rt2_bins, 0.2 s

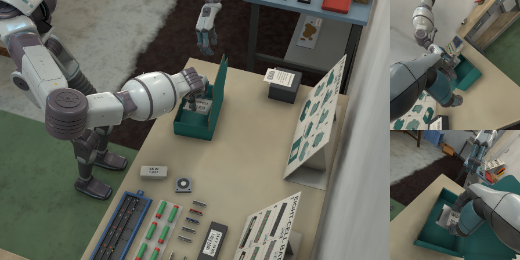R 636 -53 947, 0 -1 -100, -1 100 -1, 47, tips 20 24 153, 30 89 154, 6 93 154. L 609 189 1010, 27 -14 -95, 3 99 -14, 57, tips 21 -19 154, 29 -96 155, 6 -96 155. Base. Camera 1093 -1195 2352, -23 57 -79, 94 34 -3

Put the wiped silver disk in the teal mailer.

0 129 142 97 128 128 128 187 128 128 128 128 128 128 128 128 128 128 128 128 128 128 128 133 128 128 128 128 128 128 128 128 128 128 128 128
